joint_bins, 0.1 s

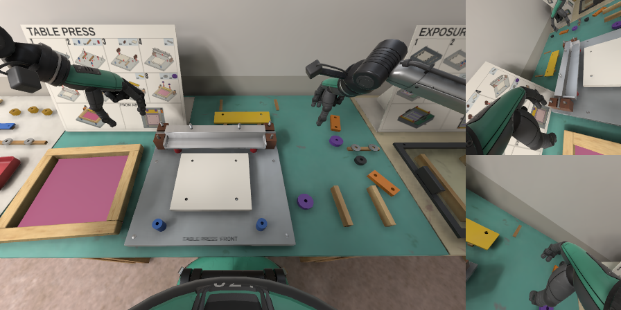R joints 79 65 -73 112 51 -72 60, 552 -262 88, -1 0 -100, 98 -18 -1, 70, tips 15 5 124, 23 90 125, 7 90 125, -10 40 66, -21 39 60. L joints 62 78 -47 111 99 -64 -22, 480 276 139, -1 0 -100, -64 76 1, 59, tips 15 -10 125, 24 -84 126, 6 -84 125, -10 -40 66, -21 -39 60. Torso joints 222. Base. Head 0 46. Camera 143 0 441, 57 0 -82, 0 -100 0

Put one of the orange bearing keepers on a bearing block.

129 132 126 117 132 136 121 186 128 128 128 128 128 128 128 128 128 128 128 128 128 128 128 130 124 131 114 140 112 100 157 128 128 128 128 128 128 128 128 128 128 128 128 128 128 128 127 128 128 128 128 128
